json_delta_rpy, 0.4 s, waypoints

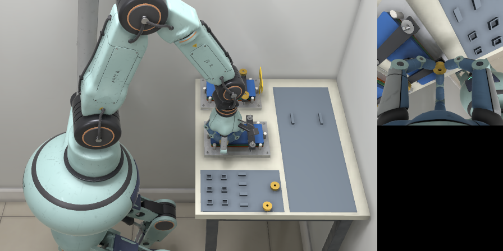R 301 60 50, 0 0 -100, -91 -41 0, 20, tips 0 -18 132, 16 9 132, -15 8 132. Base. Camera 194 -843 1209, 0 64 -77, 100 -1 -1

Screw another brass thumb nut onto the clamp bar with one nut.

{"arm": {"position": {"x": 0.0, "y": -0.1, "z": 1.7}, "rotation": {"roll": 0.0, "pitch": 0.0, "yaw": 1.7}, "grip": 0.16, "thumb": {"thumb_x": 0.0, "thumb_y": -2.5, "thumb_z": 0.4}, "index": {"index_x": 2.3, "index_y": 1.6, "index_z": 0.5}, "middle": {"middle_x": -2.5, "middle_y": 0.6, "middle_z": 0.3}}, "base": {"forward": -0.2, "left": 0.0, "turn_left": 0.0}}
